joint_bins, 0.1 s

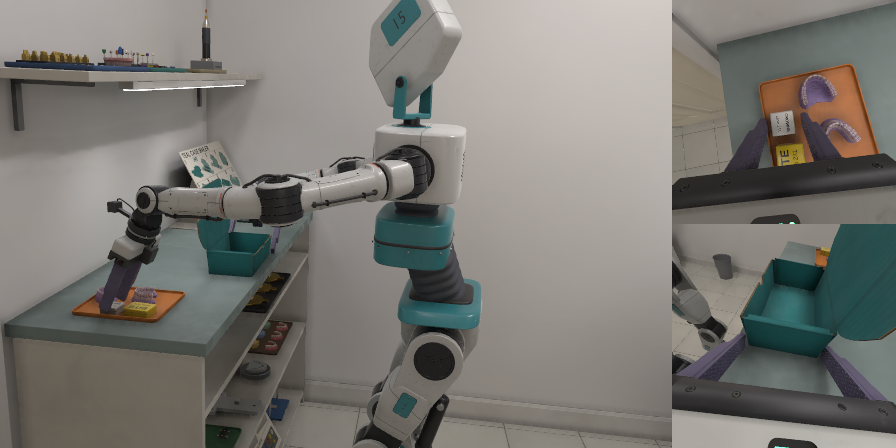R joints 65 33 -73 47 -51 82 -98, 550 -138 19, -15 81 -56, 98 18 0, 128. L joints 80 50 -86 64 -102 61 18, 661 418 33, 41 2 -91, 3 -100 0, 57. Torso joints 364. Base. Camera -103 1579 547, 21 -95 -24, -97 -23 4

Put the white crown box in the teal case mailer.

128 128 128 129 129 127 129 255 128 127 128 127 128 128 128 113 128 128 128 128
